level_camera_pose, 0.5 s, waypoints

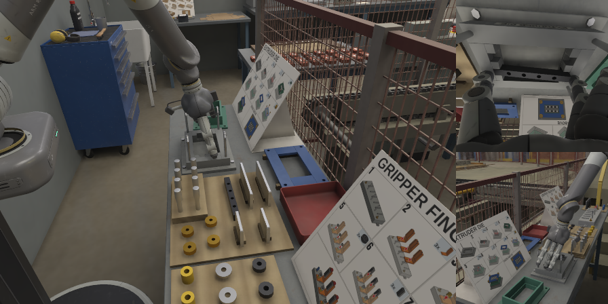R -80 504 915, 22 97 5, -15 -2 99, 152, tips 0 -91 177, 30 126 156, 0 88 179, -30 125 156. Base. Camera 1427, -2 53 85, 100 4 0
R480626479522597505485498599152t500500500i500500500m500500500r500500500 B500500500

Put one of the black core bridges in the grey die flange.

R480626478522597505485498599152m500501500r500499500
